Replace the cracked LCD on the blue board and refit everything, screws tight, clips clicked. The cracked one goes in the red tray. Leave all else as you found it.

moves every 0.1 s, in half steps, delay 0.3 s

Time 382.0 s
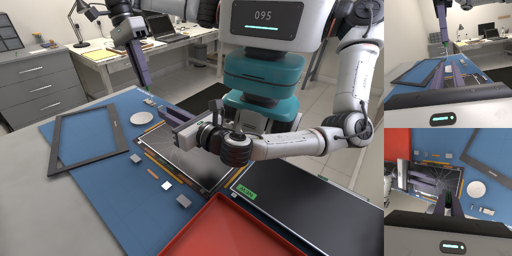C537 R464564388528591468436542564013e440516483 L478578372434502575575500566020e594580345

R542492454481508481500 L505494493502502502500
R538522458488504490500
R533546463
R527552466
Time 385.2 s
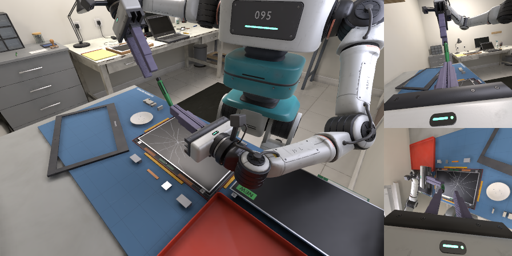C537 R464555387536583457446556562036e441518489 L483574368436493576577500564001e596580345

R425546555528494524540e499496496 L460536589472498476500
R425546557528496524537e499498494 L461538591472498476500
R425544555526496527500 L463538590472498476500
R427544553526494525500 L463536590472498476500
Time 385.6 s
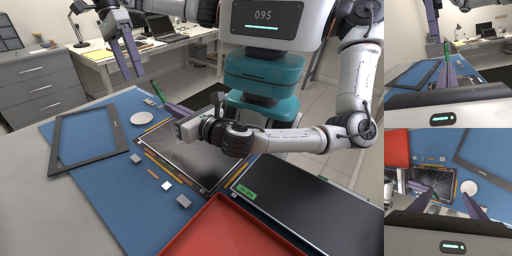C537 R448565399522594476435533569112e441518489 L475581386436517575576500565001e593577343

R436540548523496521500 L463536590472498476500
R449530538519498517500 L464536588472498476500
R467518525512498512500 L464536586472498476500
L464536586472498476500
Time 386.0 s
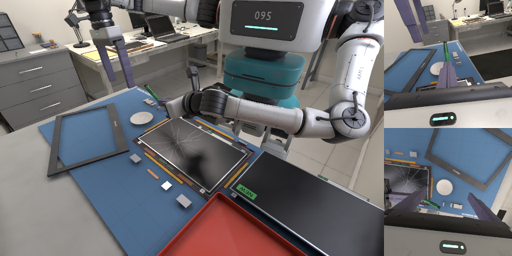C537 R433574410506600494429508570128e441518488 L467589406440543568575500566001e579568342

R498500502 L470538575476498477500
L478544556482498484500
R500500500500500500500 L488544532489498492500
L496536513
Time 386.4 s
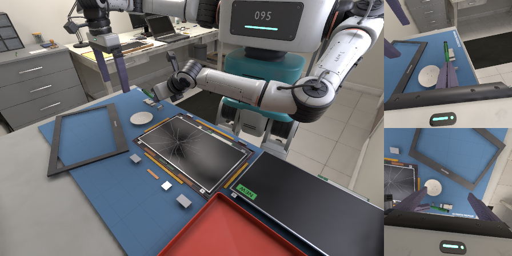C537 R428577414501600500428501570128e440519487 L459597424450566556574500567001e560556351

L498522502
L500510500
hold
hold
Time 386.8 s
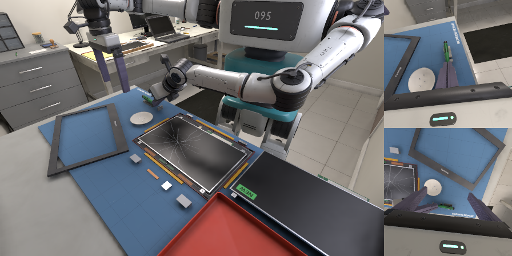C537 R428577414500600500428500570128e440519487 L457605429452570552574500568001e555556357

L502500500500500498519
hold
hold
hold
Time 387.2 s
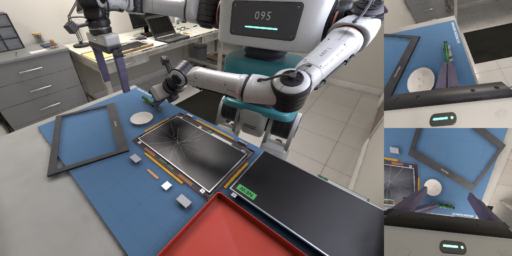C537 R428577414501600500428501570128e440519487 L457605429452571552574500568001e555556357

hold
hold
L498484500
L500456500
L510442488494506501500
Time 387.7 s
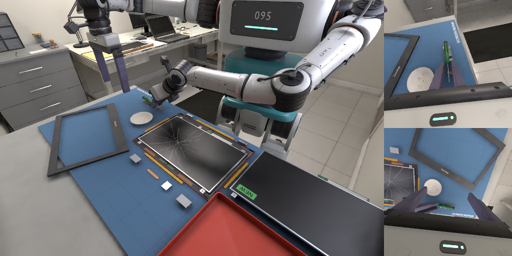C537 R428577414501600500428501570128e440519487 L458605429452571552574500568020e555556357

L528450468484512500500
L539468452476518499540
L547488445471520498540
L549498444471520496540
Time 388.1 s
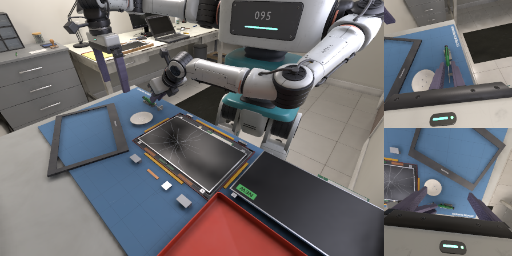C537 R428577414501600500428501570128e440519487 L459596427453572551575502566020e555549353

L549500444471522496540
L548500442471522498540
L548502440469520498540
L548500440469520496540
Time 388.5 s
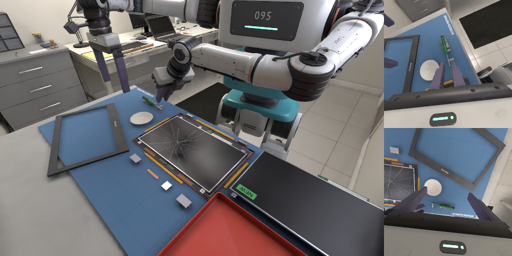C537 R428577414501600500428501570128e440519487 L469594415461583541584514552035e559541346

L546498443471522496540
L546500443471522496540
L548500440469520496540
L546498441469520498524
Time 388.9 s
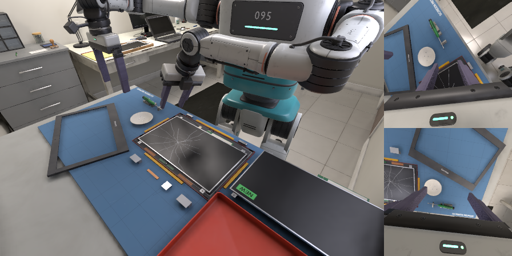C537 R428577414501600500428501570128e440519487 L480593402468591527591522534075e564534340

L546496441471520498500
R513504490498500502500 L546498441471520496500
R535514475491500507500 L546496441471520496500
R553522460486500512500 L546496441469520498500
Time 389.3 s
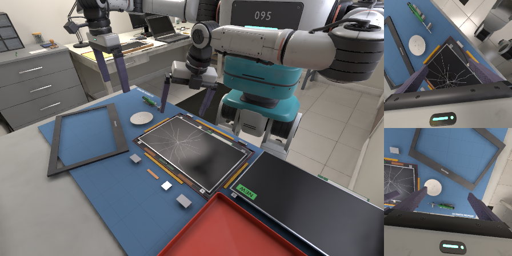C537 R428577414501600500428501570128e440519487 L490593389472595510595527513128e569527335

R566526452484500514500e499496494 L546496441469520498500
R573528447482500515500 L544496441471520496500
R575530447480500515500 L544496439471520496500
R575530447480500515500 L542496441469520496500
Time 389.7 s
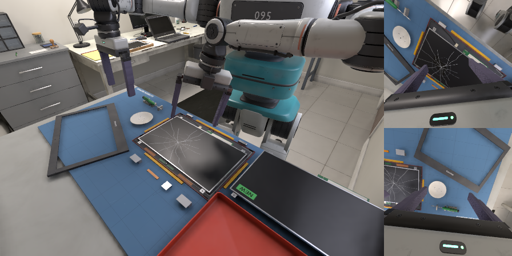C537 R437580408494600493428501570128e440519487 L500592376473596493596526493128e576520332

R575528447480500513500 L538498442469520498500
R573528447480500513500 L526502442471520498500
R573528447482502515500e492496418 L510510442471520496500
R571530449482502515500e496498406 L494518442471520496500
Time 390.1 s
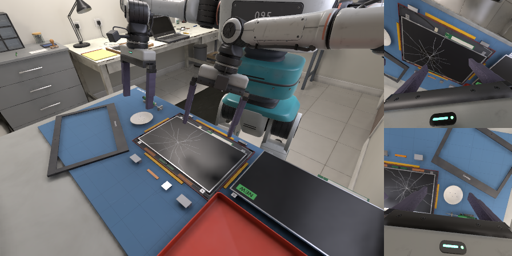C537 R453586396482596478428502569128e439519479 L510591363473593475594520472128e583515329

R568534452482500513500e505508398 L480526442471520498500
R551538462485500510500 L477532451476516499500
R526542482 L483534468482512501500
R508534497 L490528485490506499500
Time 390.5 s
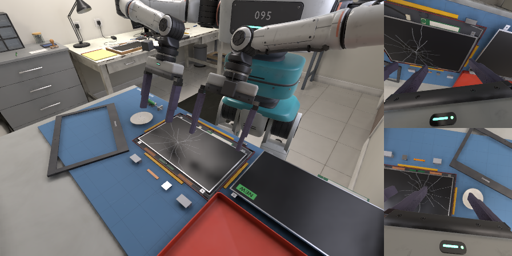C537 R469593385471589466428503570128e438519459 L511594350469587460588510454128e584515328

R500516500
L500502500500500500500
hold
hold
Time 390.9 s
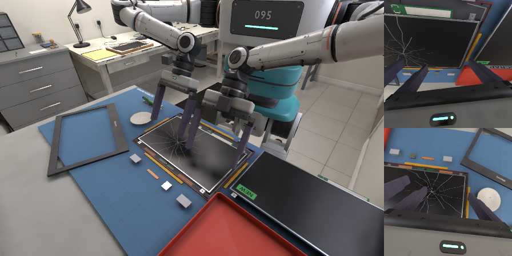C537 R474601381468587462428504570128e439523452 L507601344467582453585504447128e582517329

R500512500 L500512498
R500526500500498500500 L500526498
R500530500 L500530500
R500524500 L500524502
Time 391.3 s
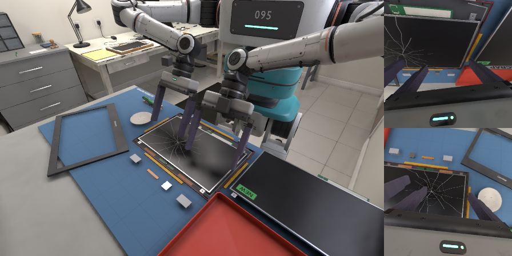C537 R474601381468587462428504570128e439523452 L508601344466582453585504447128e582518329

R502514500 L498514502
R503504495 L495504505
R505500493 L493500507
R507500493 L493500507
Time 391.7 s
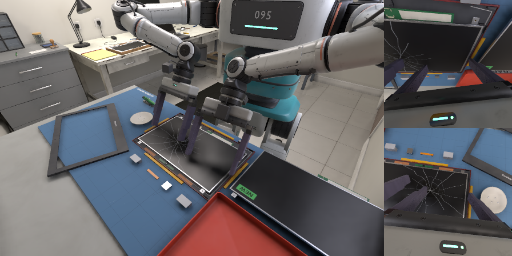C537 R474607381468587462428504569128e439526451 L508606344467582453585504447128e581521329

R509498493 L491498509
R511498490 L490498512
hold
hold
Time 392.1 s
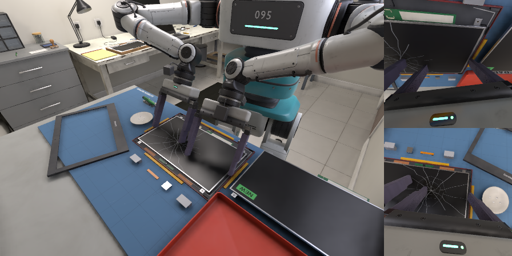C537 R475607380467587462428503569128e440526449 L507607344468582452585503448128e579521330

R511486490 L490488514
R511474492 L490474514
R511458492 L490458512
R511448490 L490448512
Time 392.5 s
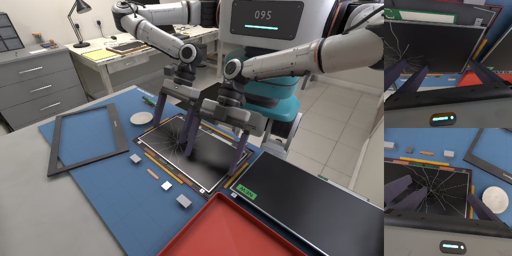C537 R475606380467587463428502570128e440526449 L507606344468582452585503448128e579521330

R511450490 L490450512
R511458490 L490458512
R511474490 L490474512
hold
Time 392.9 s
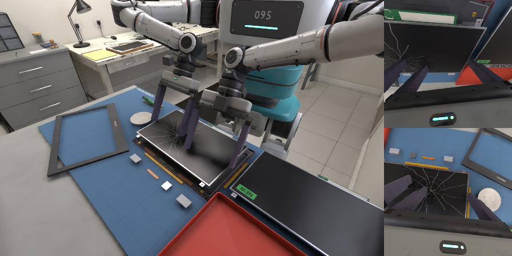C537 R475596380467587463428502570128e439521450 L507596344468582452585503448128e581516330

hold
B500500501
B500500511
B500500528
L492496511 B500500545
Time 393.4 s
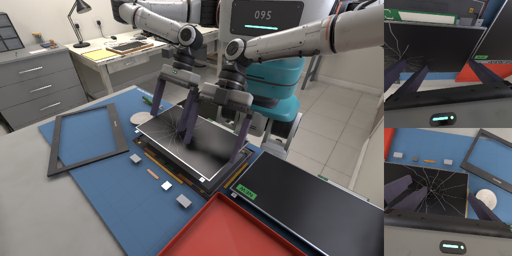C537 R475595380467587463429502570128e440520450 L507595344468582452585502448128e581514330

R512496488 L494496511 B500500554
R513496490 B500500553
B500500543
B500500526
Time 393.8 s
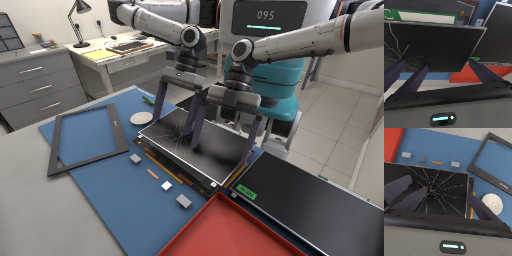C537 R481595371471587460422502563128e440520435 L517595338473582449590502456128e595514332

hold
R509496495 L484496512
hold
hold
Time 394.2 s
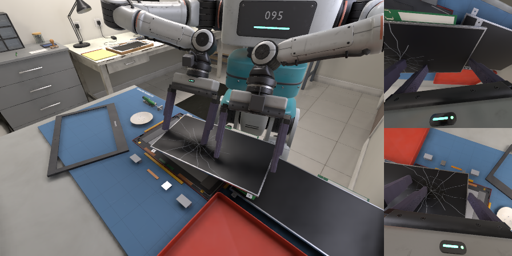C537 R490595361475587457415502553128e441520423 L529595333479582446594503466128e605514334

hold
R517496467495500497500 L489496483
R520498443 L493496454503504504500
R524498428495502497500 L495498438503506506500
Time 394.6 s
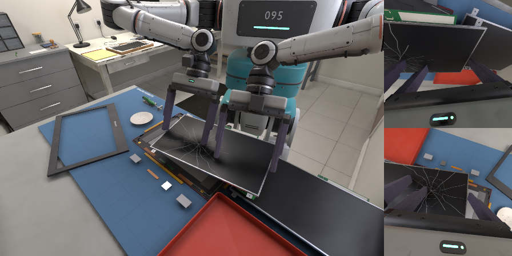C537 R490595362475587457416502554128e441520424 L528595333479582446594502466128e604514334

R526496426 L495498436501508506500
R525496424496502499500 L494498434501508504500
R525496424495504497500 L494498434
R525498424 L494498434503506504500
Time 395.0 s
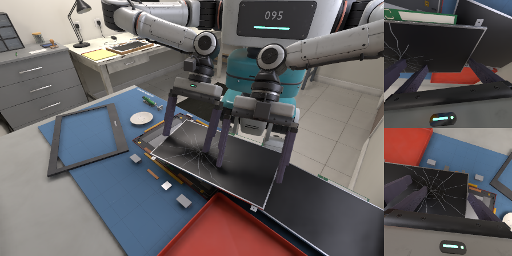C537 R491595351474587457417503556128e446520414 L530595321477582447593503464128e612514332

R525498422495502497500 L495498436501508504500
R525496422496502499500 L495498436501508506500
R525496424496502499500 L495496436501506506500
R525496424495502497500 L495496436501506504500
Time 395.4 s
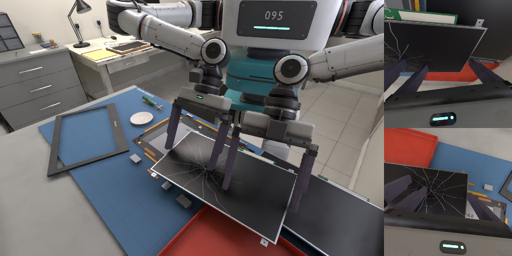C537 R494595336472586458419503559128e453521404 L531595305475581448592503460128e619516332

R523498424495502497500 L493496436501506504500
R525496424495502497500 L493496436501506504500
R525496424495504497500 L493496434501508504500
R525496424 L493498434501508504500
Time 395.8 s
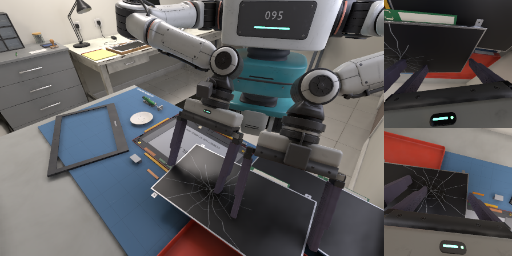C537 R497596321470586459422502562128e462523396 L533596289473581448590503457128e622517331

R525498424496502499500 L493498434501506504500
R525496424496502499500 L493498436501506504500
R525496424493502497500 L493496436501506504500
R525498424493502497500 L493496436501506504500
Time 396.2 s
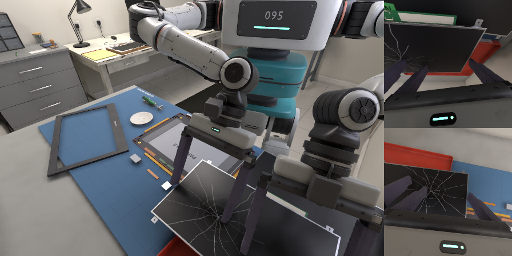C537 R499596306468586460424502565128e474525388 L534596273470581449588503453128e622520331

R526498426496502499500 L493498436501506504500
R526496431496502499500 L492498443501506504500
R524496444 L489496455501506504500
R517496465495500497500 L487496480
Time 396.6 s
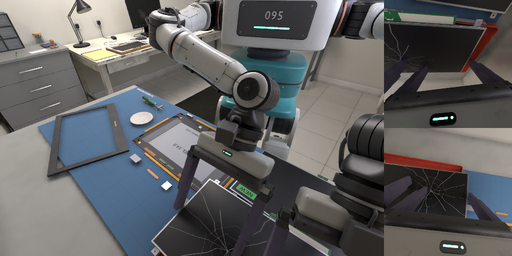C537 R502596291467585460427503568128e489528381 L536596256468581450587503450128e617525331

hold
R513496492
hold
hold
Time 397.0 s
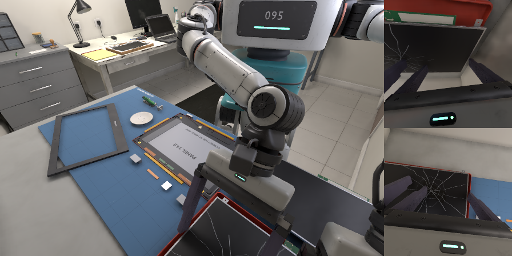C537 R503596282466585461428503570128e501530379 L536596247467580451585504448128e613529331

R518510497493498497500 L486504512498502502500
R518522501491500495500 L486512514496504501500
R516528502491500493500 L486518516498504498500
R514526498493498493500 L484520514498504500500
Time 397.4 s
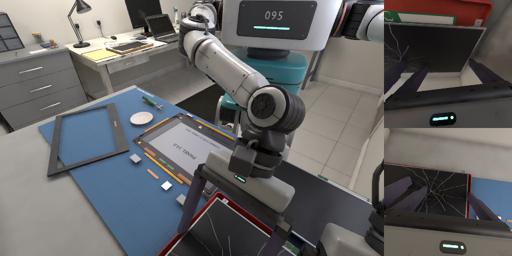C537 R503597282465585460428503570128e500531379 L537596247467580450585503448128e613528331

R514526496495498495500 L484522512
R513522494495498495500 L486520512500502500500
R513512494 L486512512
hold
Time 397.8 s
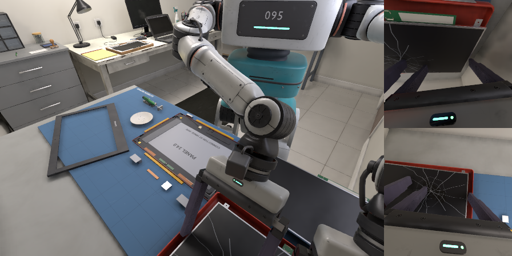C537 R504603283467584457429508570128e496534380 L536601248468579448584499446128e613530331

hold
hold
R514496496 L489500508
R510496499 L491498505
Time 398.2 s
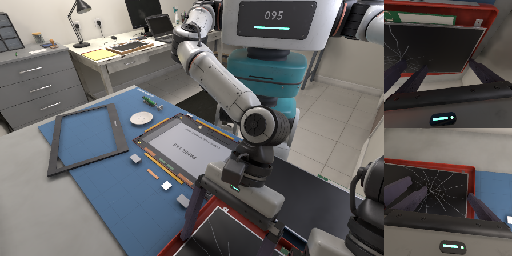C537 R504606283467584457429508570128e496535380 L536603248469579447584498447128e612531331

R506498499 L494498503
R504498499 L498498500
R502498500 L500498498
R500494502 L502492498
R498472502 L504474497
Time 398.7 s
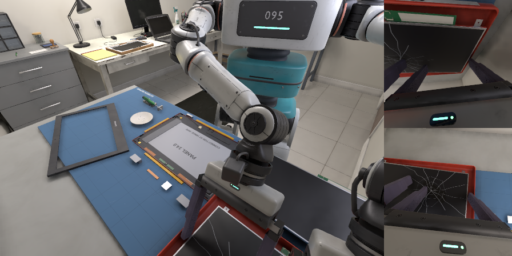C537 R504606284468584456429509570128e494534380 L536603248468579448584499446128e612531332

R503450504 L507454503502500500500
R521448521504500497500 L522458525509504495500
R539462545509500495500 L543474548518506487500
R558484566513498492500 L560494564524508484500
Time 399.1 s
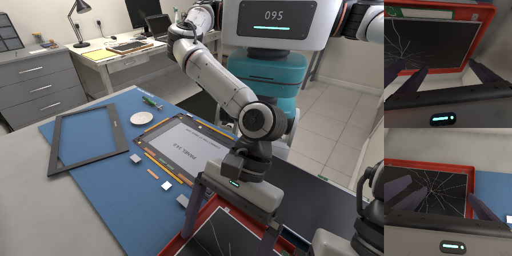C537 R505602284469584455429510569128e492531380 L537599247467579448584499446128e614529331

R570498579515498490500 L565506571528510482500e549474503
R575506584517498489500 L567512575528510482500e543478502
R577508586517498489500 L568512577529510480500
R577508586517498489500 L570512579529510480500
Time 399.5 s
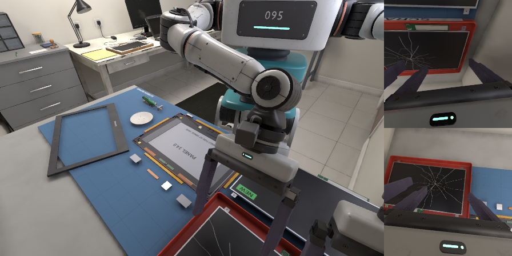C537 R515595295473588461428509569128e488526382 L547595258472588461581500442128e624522331

R577506586517498489500 L570508577530510482500
R577506586517500489500 L570508577530510482500
R575506584515500490500 L567508573527510480500
R560506568513498490500 L555508561524508482500
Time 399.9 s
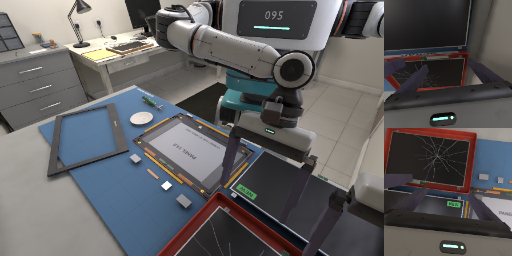C537 R531596314481594471428507569128e487526382 L561597275483597482577501436128e633520332

R544504550511498492500 L539506543519506489500
R524502527 L522504523509504495500
L507502507504502497500
hold
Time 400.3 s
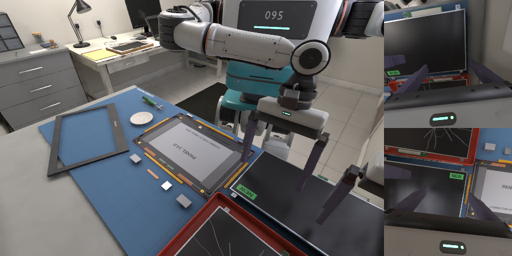C537 R545597330488597480428505569128e489527381 L574598289495600500573504431128e638519333

L498500500
hold
hold
R502516498 L502516498
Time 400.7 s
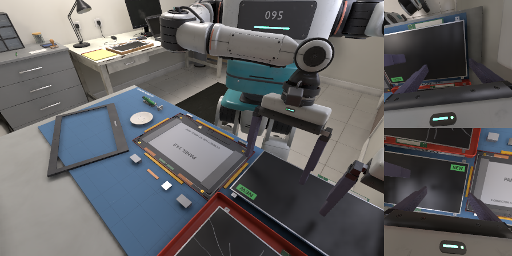C537 R547597332489598482428504569128e490527381 L576599291497600503572505431128e638519333

R503532495 L506530497
R503536495 L506534497
R502528498 L502526498e496504499
R502516498 L496514503
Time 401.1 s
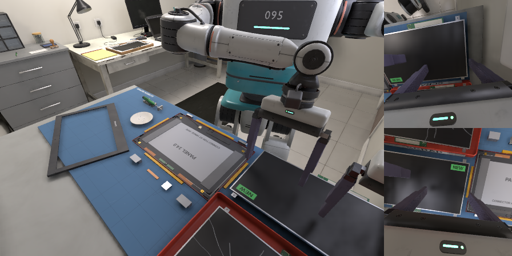C537 R548601332489598482428504569128e490529381 L576602291497600503572505431128e638521333

R503506495 L495504505
R507500493 L495502505
R507500493 L495500507
R507498493 L493500509500500500500
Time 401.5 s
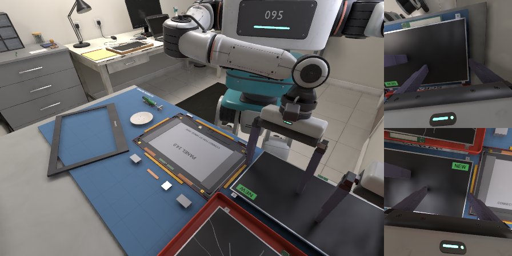C537 R548605331489598482428504569128e491531381 L576605291497600503572505431128e637521332

R509498491 L489500510
hold
L490498512
hold
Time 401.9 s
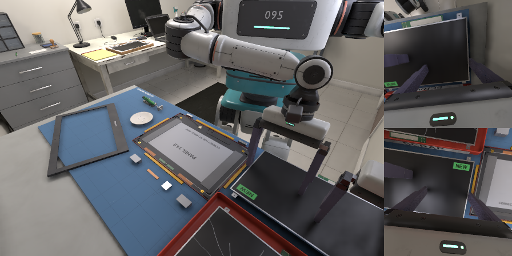C537 R549605331488598483428504569128e492531380 L576606291497600502572503431128e637521332

hold
R502482498 L484482516
R496466503 L477466524
R495458505 L475458524
R497462505 L477464524
R500476498 L483476519
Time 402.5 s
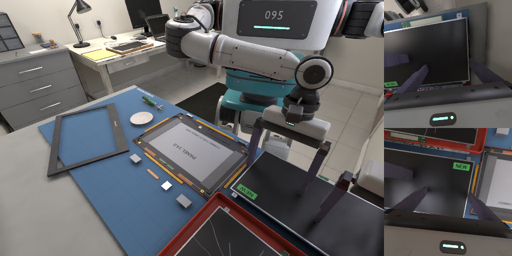C537 R548603331488598483428504569128e491529381 L575604291497600502572503431128e637520333

R505488495
hold
R507496493
B500500499
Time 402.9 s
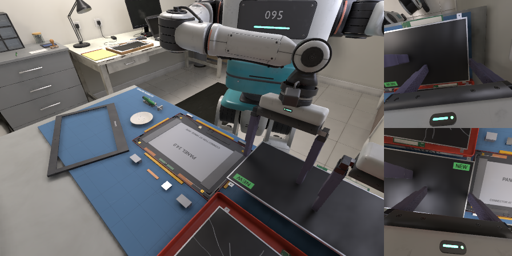C537 R546597333488598483428504569128e489526381 L573598293497600502572503431128e637518333

B500500489
B500500473
L486498512 B500500456
R503496492498500498500 B500500445
B500500442
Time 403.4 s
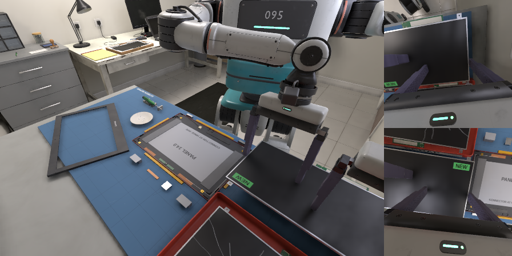C537 R544597334488598483430504571128e486526384 L570598293497600502570503429128e633518330

B500500447
L492498515 B500500459
R507496491 B500500477
hold
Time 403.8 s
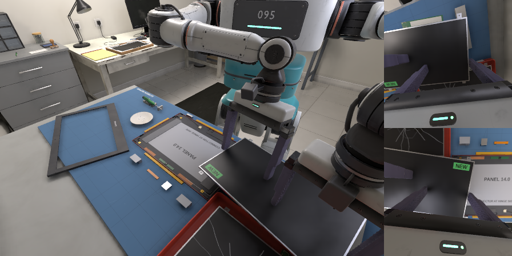C537 R526597340485598485442504582128e477526399 L545598296498600502558503419128e613518322

R508496489 L498498512
R508496489
hold
hold
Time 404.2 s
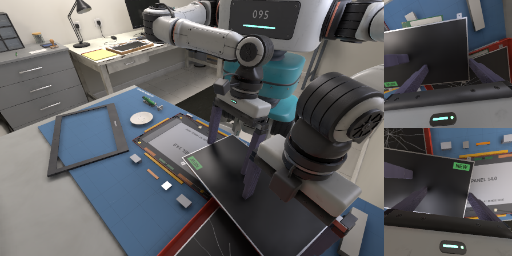C537 R520597343485598486447504585128e476526403 L536598298498600502553503415128e608518320

R486498512498496500500 L477500538502496500500
R464500533498492500500 L463502562502492500500
R452502545498490498500 L452502574502490500500
R450500548500490498500 L450504576504490499500
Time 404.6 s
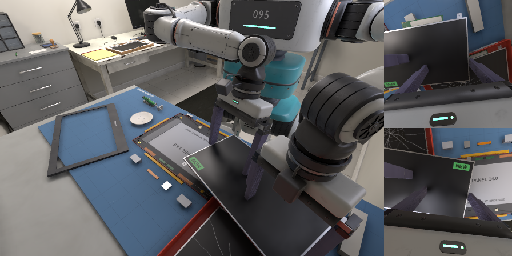C537 R520597343485598486447504585128e474526404 L537598298498600502553503415128e608518320

R452502547500490500500 L450506576504490501500
R452502547498490500500 L451504578504490501500
R452500547498490500500 L451502578502490502500
R450500548500490500500 L451502578502490502500
